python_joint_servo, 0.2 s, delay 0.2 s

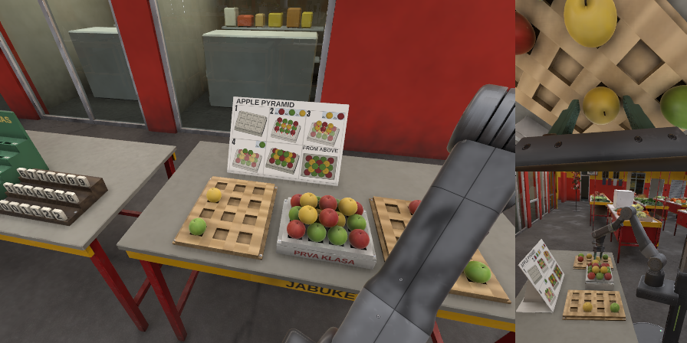R joints 12 47 74 13 63 4, 589 -133 23, -1 21 -98, -38 -90 -19, 67. Torso joints 439. Base. Camera -95 48 626, 67 45 -59, 56 -83 0
arm.servo_j([0.211, 0.812, 1.293, 0.226, 1.097, 0.072])
arm.gripper.move(0.067)
torso.move(0.439)
base.move(0.000, 0.000, 0.000)

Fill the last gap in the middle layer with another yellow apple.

arm.servo_j([0.211, 0.812, 1.292, 0.226, 1.098, 0.073])
arm.gripper.move(0.052)
